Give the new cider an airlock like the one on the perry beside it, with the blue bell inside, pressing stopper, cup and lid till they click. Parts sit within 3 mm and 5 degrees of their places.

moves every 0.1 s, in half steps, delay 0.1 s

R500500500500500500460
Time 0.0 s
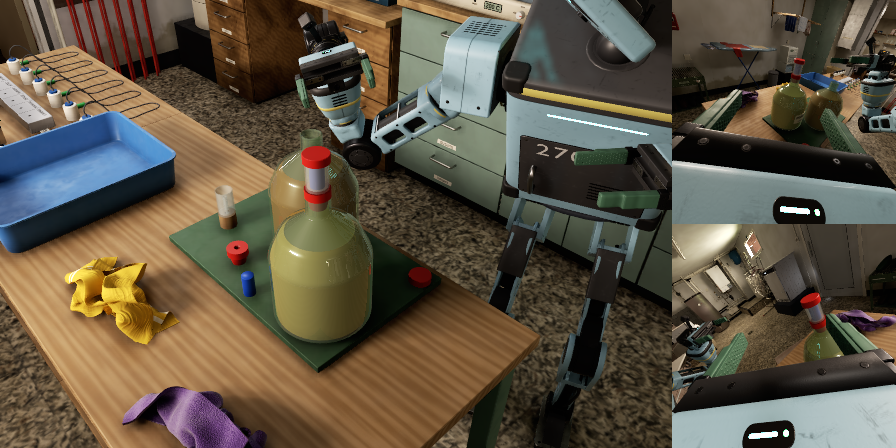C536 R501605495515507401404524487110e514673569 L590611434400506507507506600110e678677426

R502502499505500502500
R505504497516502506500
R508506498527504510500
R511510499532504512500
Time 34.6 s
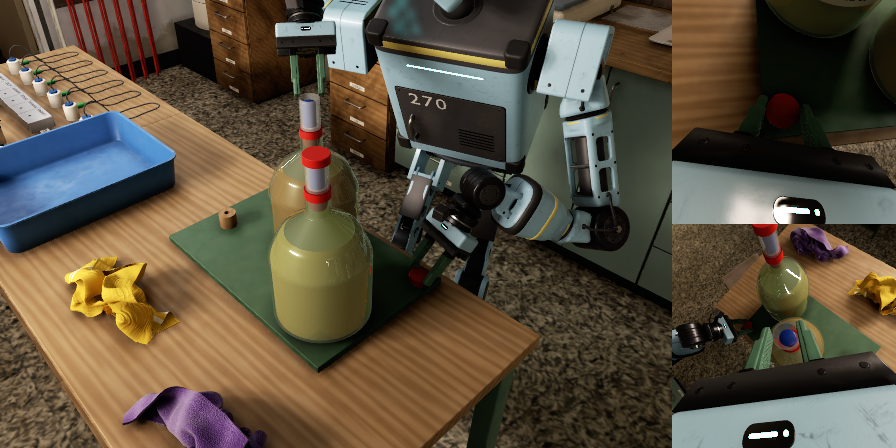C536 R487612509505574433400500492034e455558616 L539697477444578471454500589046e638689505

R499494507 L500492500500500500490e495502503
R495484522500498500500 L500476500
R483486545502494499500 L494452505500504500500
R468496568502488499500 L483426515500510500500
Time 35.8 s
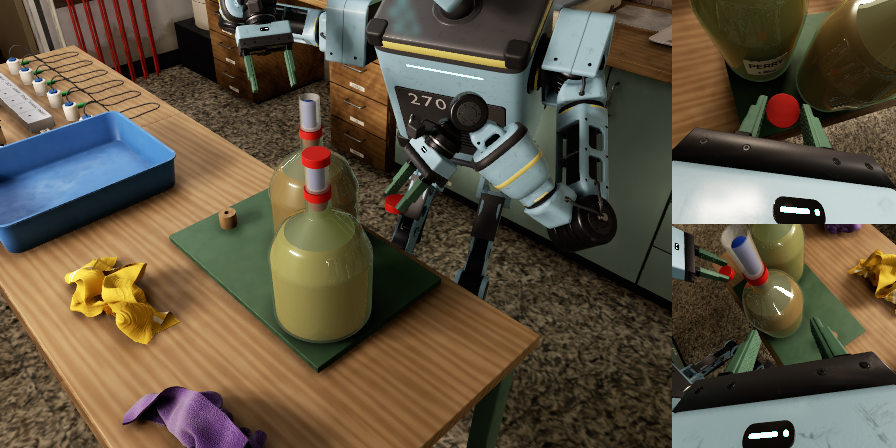C536 R467623539521576438405500468070e436619638 L525657490440578482473500596046e613663476

L460408536501516502500e445402468
L460408536500516500500e447394476
L458408537500516500500e446404488
L455408536501514502500e439420502
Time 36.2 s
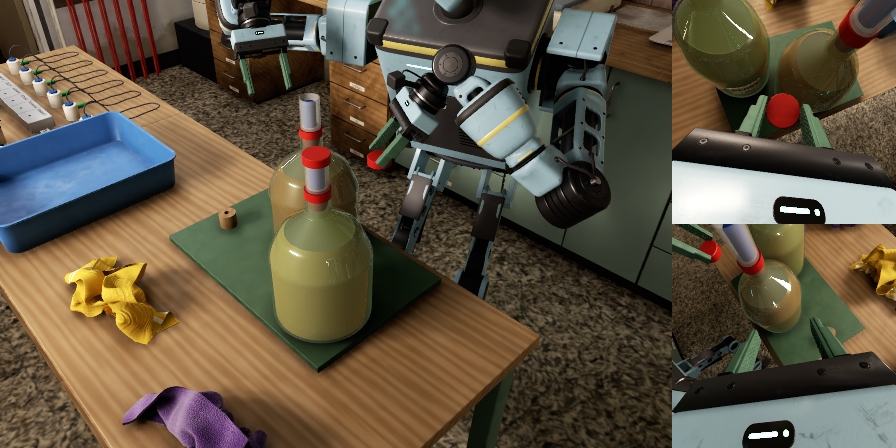C536 R465625541522577439406500467070e436625638 L517639497438578489483500598046e601639468

L452410535501514502500e437432512
L452412535500516500500e447424514
L455418532500514500500e462418513
L462432527499510503500e466432518
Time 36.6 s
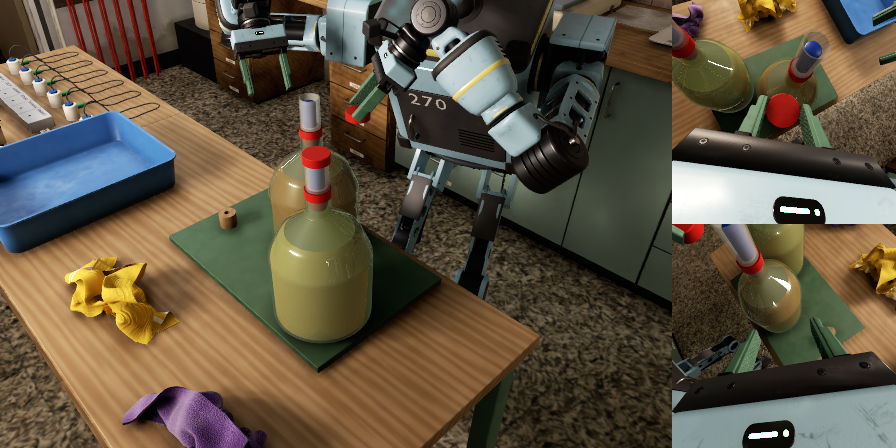C536 R465625541522577440406500467070e436624638 L506617507438578498496500600046e588621470

L473454517499508503500e474460516
L488480508
hold
hold
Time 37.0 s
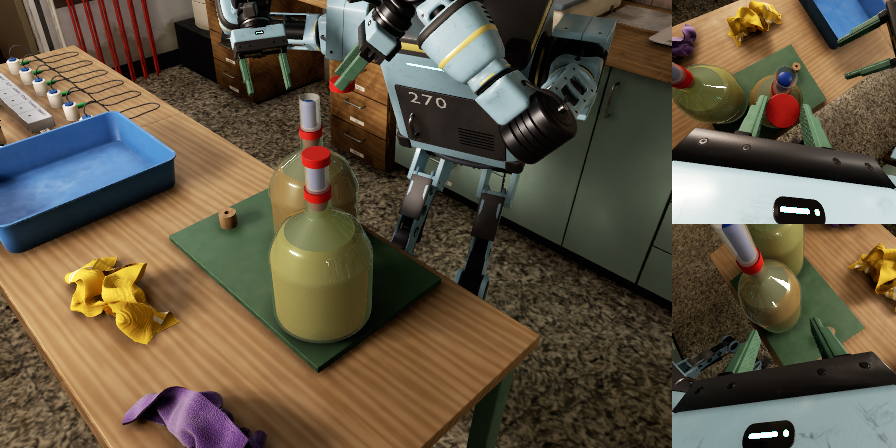C536 R465625541522577439406500467070e436624638 L500606511437578501502500600046e582611473

hold
hold
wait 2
L469500499
L439502497
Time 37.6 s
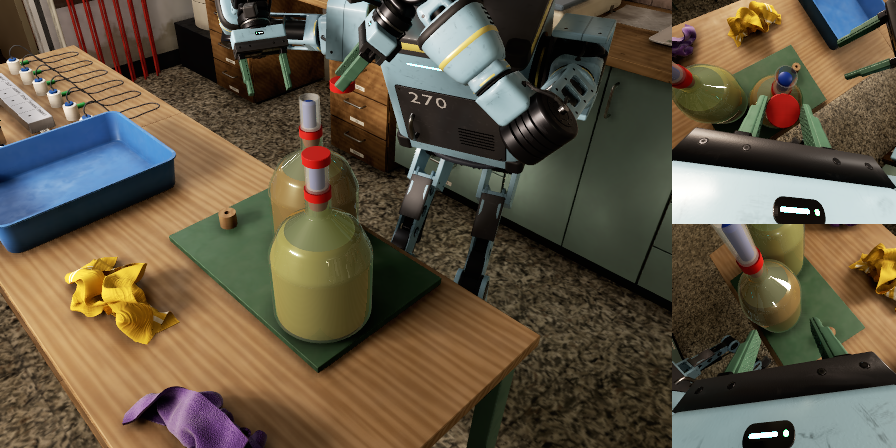C536 R465625541522577440406500467070e436624638 L500606511437577501502500600046e582612473

L434504500
L445506501500500500500
L465508501
L482512499
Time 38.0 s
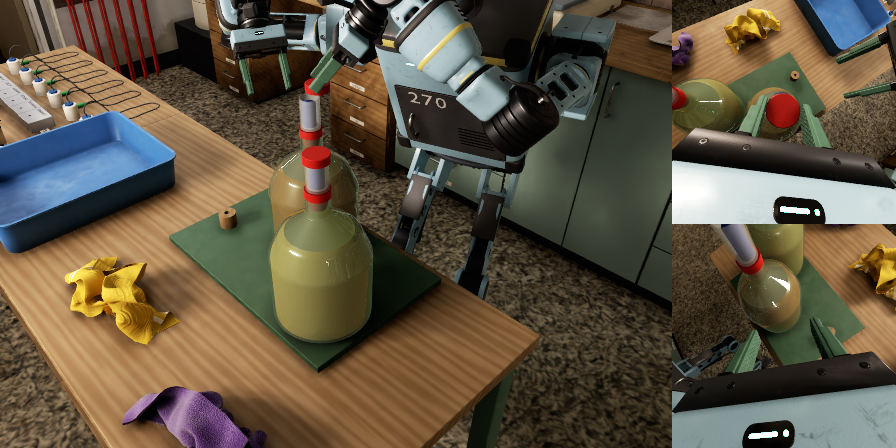C536 R465625541522577440406500467070e436624638 L487607511437578502502500600046e575610477

L493516499
L497518499
L500518500
L500514500
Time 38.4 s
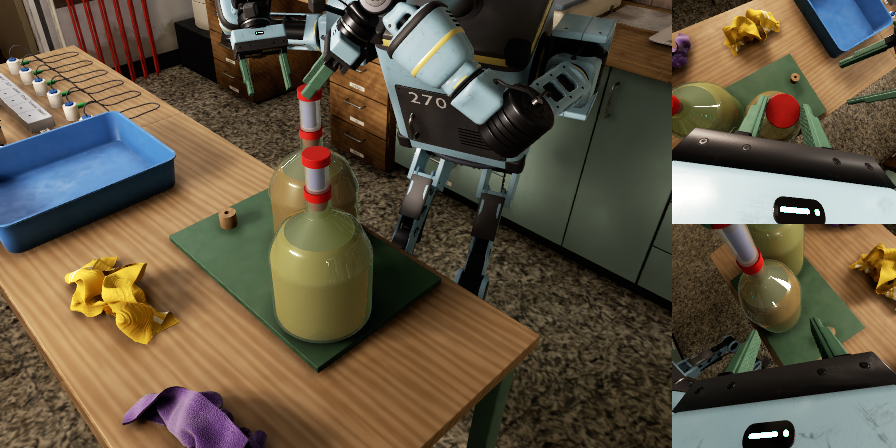C536 R465625541522577440406500467070e436624638 L485610510437578501502500600046e574612478

L500508500
hold
hold
L500508500
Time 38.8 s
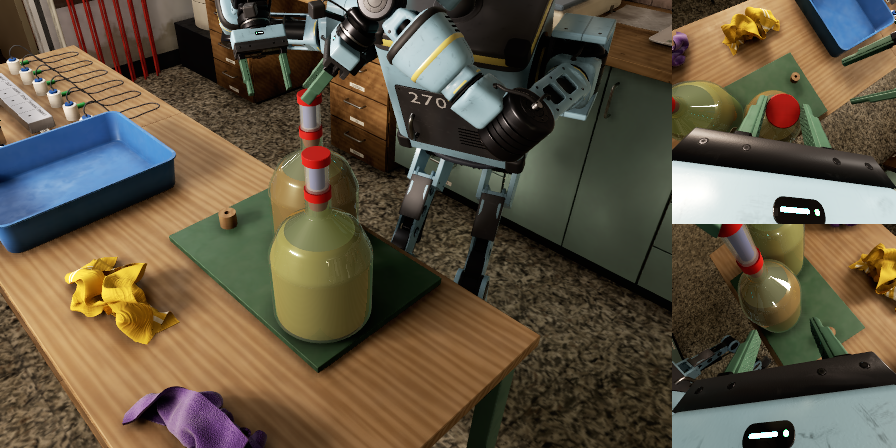C536 R465625541522577440406500467070e436624638 L485612511437578501502500600046e575613477

L500514500
L500516500499500498500
L499524498500500496500
L497532499501500493500
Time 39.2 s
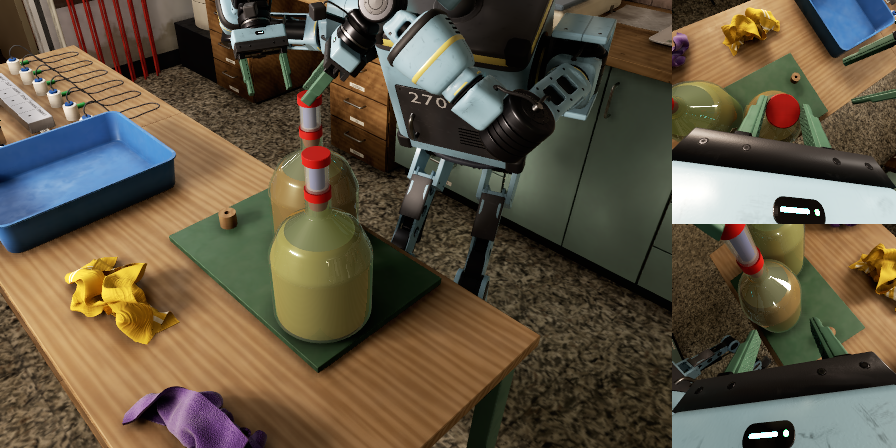C536 R465625541522577440406500467070e436624638 L485613511436577501502500600046e575614477

L497540497500500491500
L497540497
hold
hold
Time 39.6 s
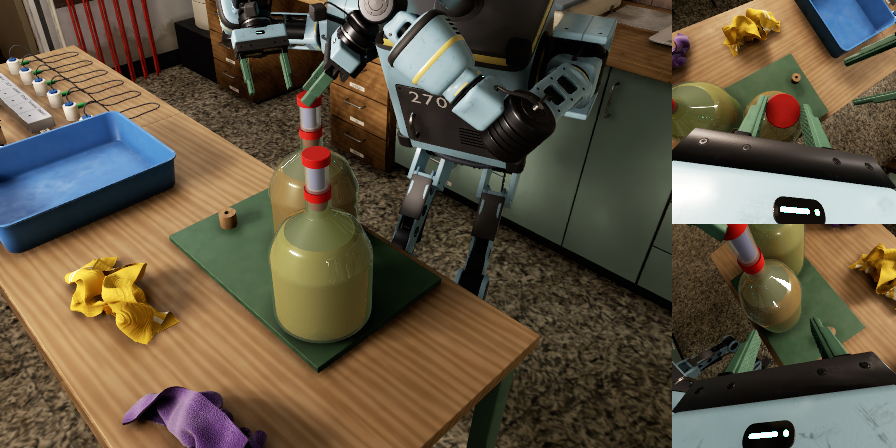C536 R465625542522577439406500467070e436624638 L485613511436577501502501600046e575614477

L499526498501500493500
L499514498500500496500
L500504500501500497500
L502498499500500500500
hold
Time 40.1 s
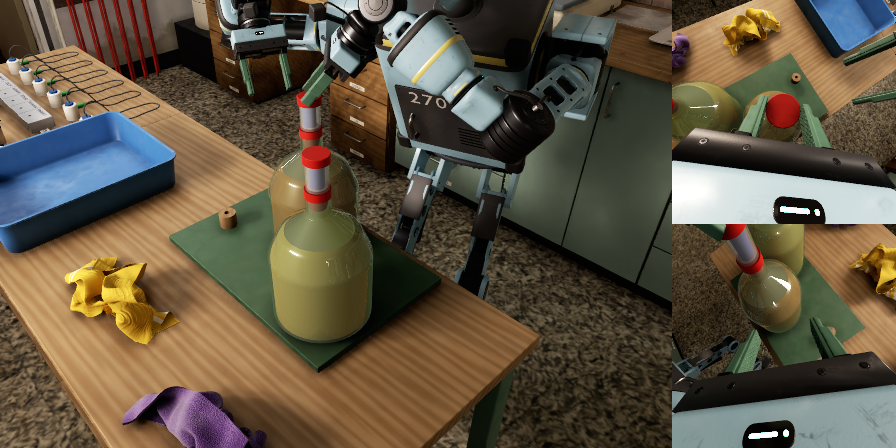C536 R465625541522577440406500467070e436625638 L485613511436577501502500600046e575614477

L502498499500500500518
hold
hold
hold
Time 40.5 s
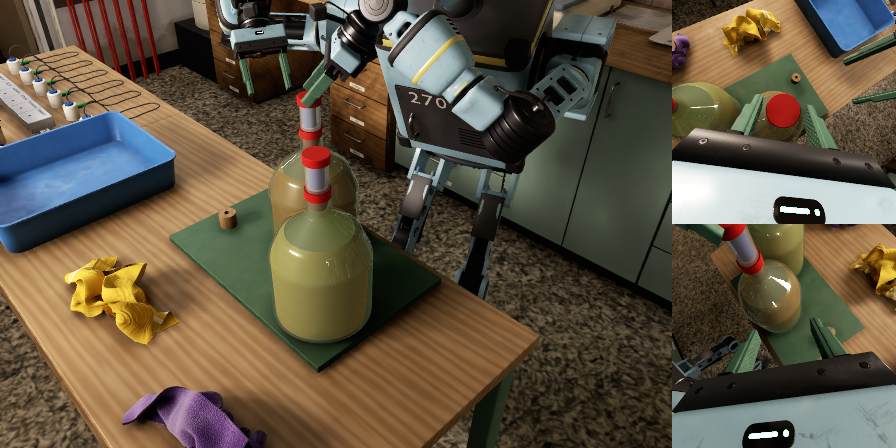C536 R465625541522577440406500467070e436624638 L485613510436577501502500600063e575614477

L500498500
L511488499
L526478499
L547476492
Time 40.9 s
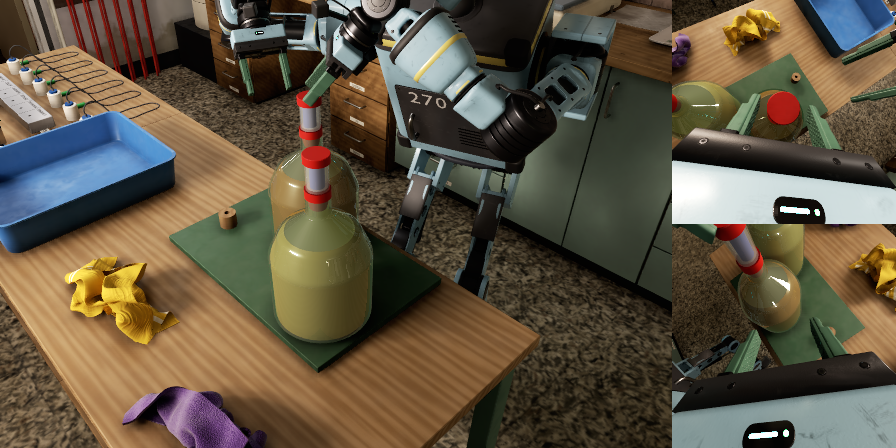C536 R465625541522577440406500467070e436624638 L487611510436577501502500600064e576613477

L562482482500500500506
L575496472
L579512466
L577526462502500499500
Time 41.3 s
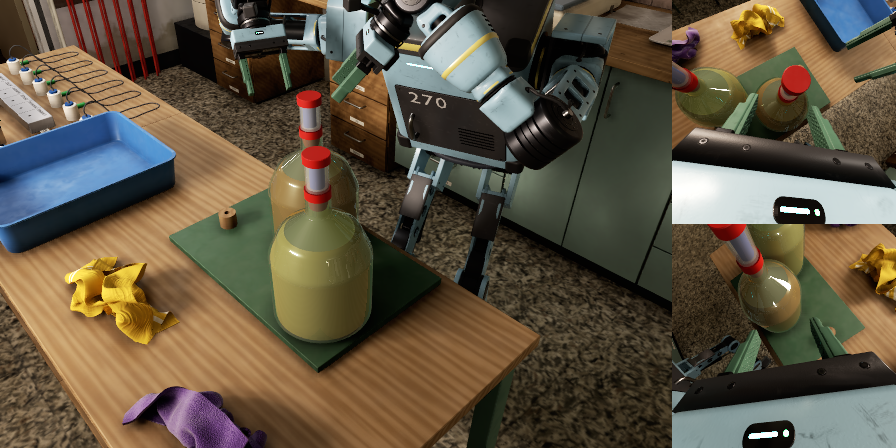C536 R465625541522577439406500467070e436625638 L501609506436577500502501600070e584613471

L571534463e567546473
L557532467e557544480
L542524476
L521514488
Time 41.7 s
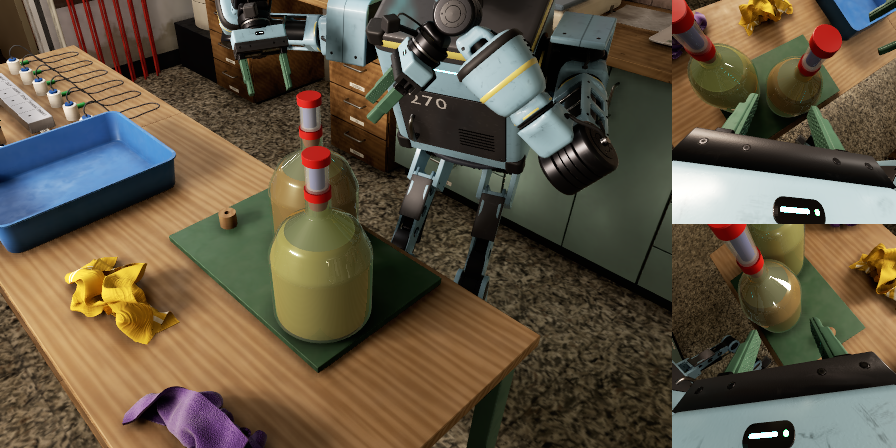C536 R465625541522577440406500467070e436625638 L514615499436576501502500600070e599622465

L505504496500500500500
hold
L500500500
hold
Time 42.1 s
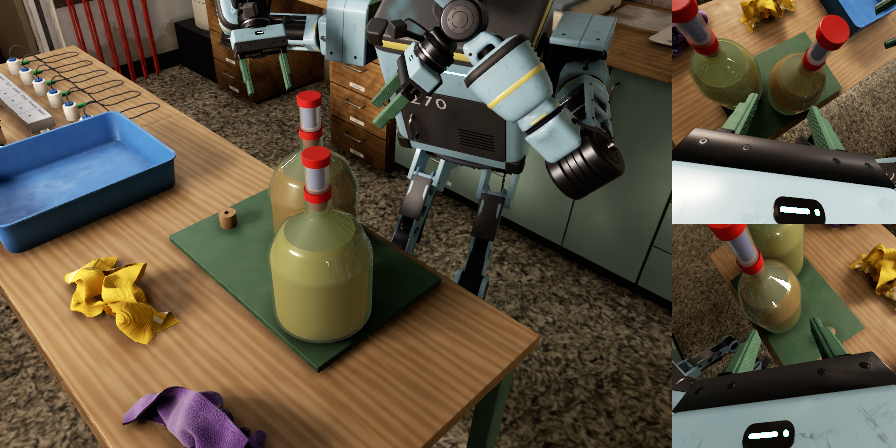C536 R465625541522577439406500467070e436624638 L517616497436577501502500600070e602624465

hold
hold
hold
hold
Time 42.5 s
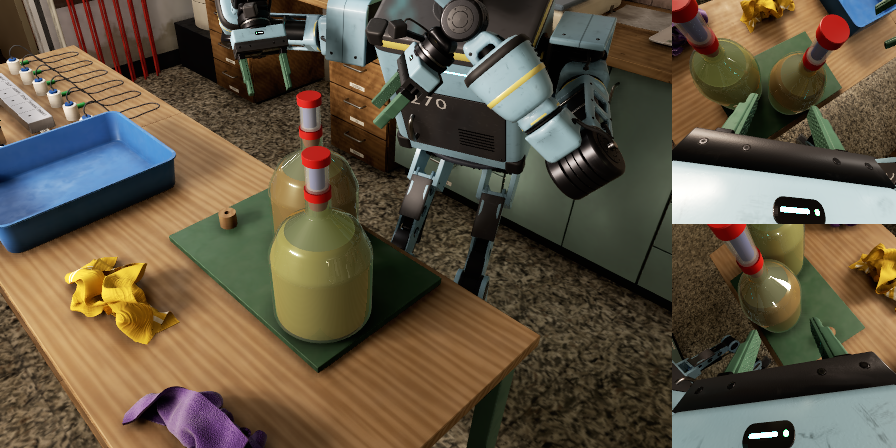C536 R465625541522577440406500467070e436624638 L517616497436577501502500600070e602624465

hold
hold
hold
hold
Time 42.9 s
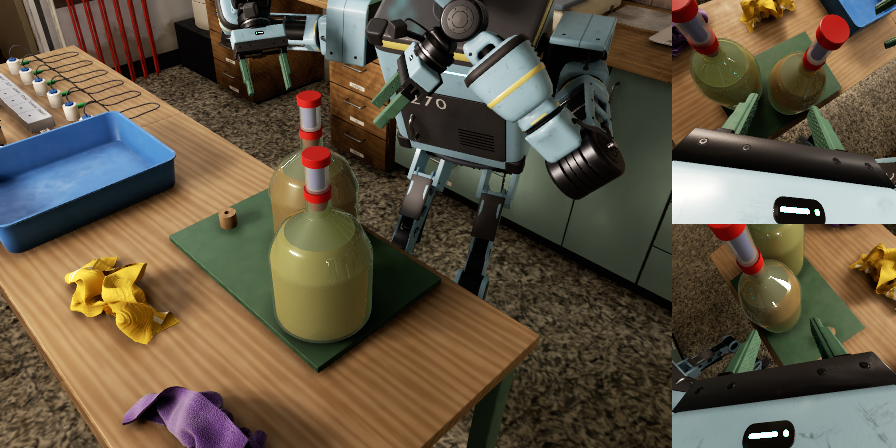C536 R465625541522577440406500467070e436624638 L517616497436577501502500600070e602624465

done
